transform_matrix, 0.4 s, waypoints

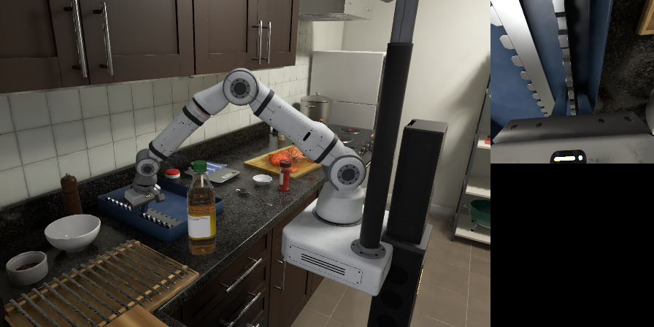R 640 328 931, 31 -1 -95, 4 100 0, 18. Base. Camera -236 997 1498, 52 -79 -33, -83 -56 2
matrix: -0.949 0.035 0.312 0.640 0.034 0.999 -0.010 0.328 -0.313 0.001 -0.950 0.931; gripper: 0.018
base: 0.000 0.000 0.000

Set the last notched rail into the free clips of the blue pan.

matrix: -0.949 0.033 0.314 0.640 0.031 0.999 -0.012 0.328 -0.314 -0.002 -0.949 0.957; gripper: 0.020
